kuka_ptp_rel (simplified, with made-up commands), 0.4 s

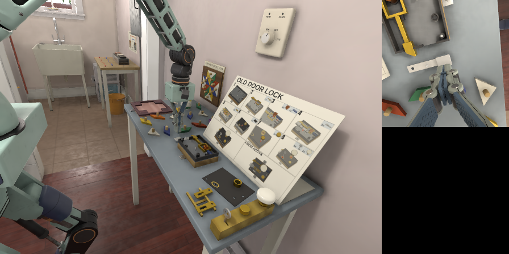R joints -13 42 8 96 -9 42 -75, 528 171 61, 0 0 -100, -98 -17 0, 0. Torso joints 348. Base. Camera 308 -491 429, 34 82 -46, 94 -34 9

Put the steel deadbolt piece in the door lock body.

PTP_REL {A1 -0.37, A2 0.30, A3 -0.04, A4 0.01, A5 -0.09, A6 -0.29, A7 0.41}
